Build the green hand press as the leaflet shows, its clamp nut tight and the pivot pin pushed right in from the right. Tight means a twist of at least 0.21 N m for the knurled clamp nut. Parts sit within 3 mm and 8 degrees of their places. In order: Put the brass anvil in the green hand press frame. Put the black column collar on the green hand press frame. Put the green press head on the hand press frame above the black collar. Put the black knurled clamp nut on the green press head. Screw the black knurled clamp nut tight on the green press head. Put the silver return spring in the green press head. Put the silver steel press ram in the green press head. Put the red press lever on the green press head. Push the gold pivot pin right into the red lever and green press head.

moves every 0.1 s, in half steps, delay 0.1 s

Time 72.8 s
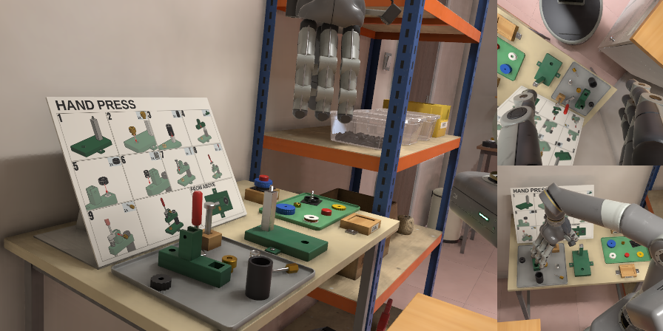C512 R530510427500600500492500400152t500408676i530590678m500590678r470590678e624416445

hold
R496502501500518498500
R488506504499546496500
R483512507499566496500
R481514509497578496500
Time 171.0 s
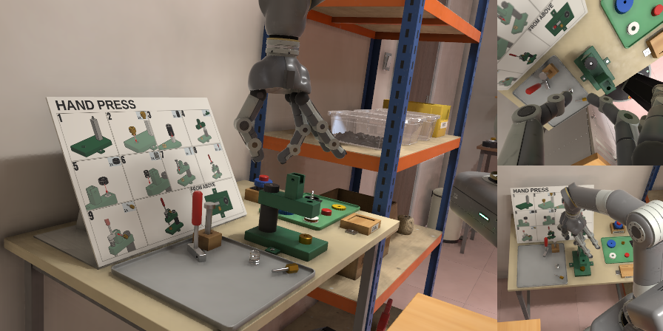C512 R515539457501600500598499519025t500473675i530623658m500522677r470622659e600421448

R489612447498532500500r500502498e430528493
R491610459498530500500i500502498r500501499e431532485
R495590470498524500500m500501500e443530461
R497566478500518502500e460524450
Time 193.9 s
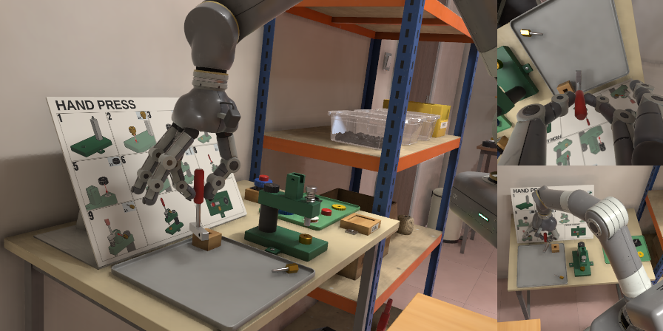C512 R485554444497600498411497455012t500480675i530596676m500516677r470599675e572436441

R530442511500564500500
R536432510500578500500
R538426512500584500500
R543424513500588500500
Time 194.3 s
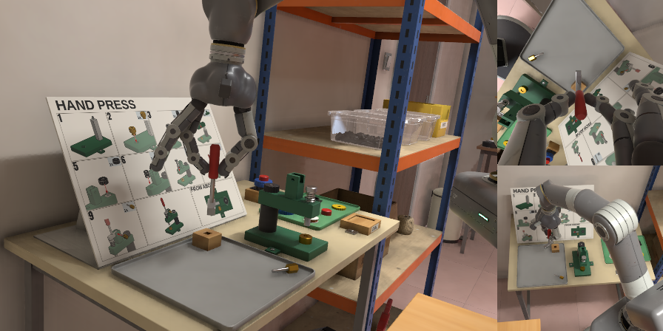C512 R491541447496600500400496504012t500480675i530595676m500516677r470597676e581430439

R545428515500588500500
R547434515500588500500
R553446516500588498500
R558456519500588498500
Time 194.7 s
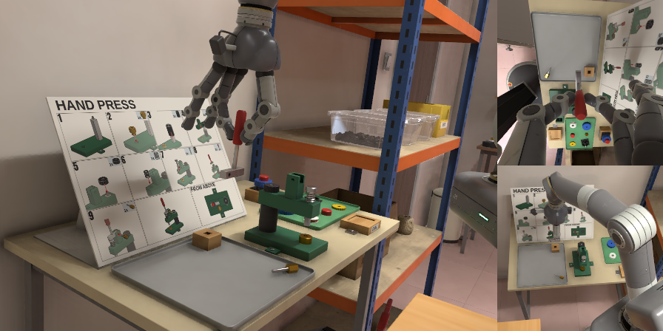C512 R501526450495600502425495566012t500480675i530595676m500516677r470597676e595423438

R564468522500588500500
R573480523500588500500
R577494526500588498500
R579504528502588498500
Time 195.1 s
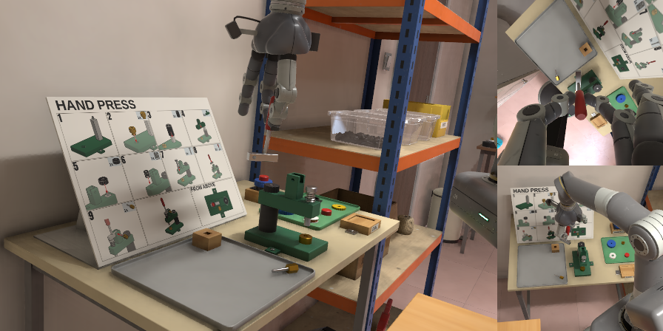C512 R516520455497600504483495598012t500480675i530595676m500516677r470597676e609419442

R577514526502586498500
R571520523502582498500
R555524517502568498500
R538524512502550498500
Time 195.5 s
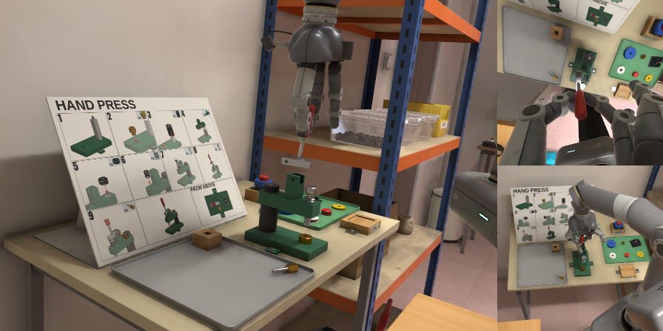C512 R532523461501600505545495589012t500480675i530595676m500516677r470597676e622417448

R519514507500526500500
R507504503500508500500
hold
hold
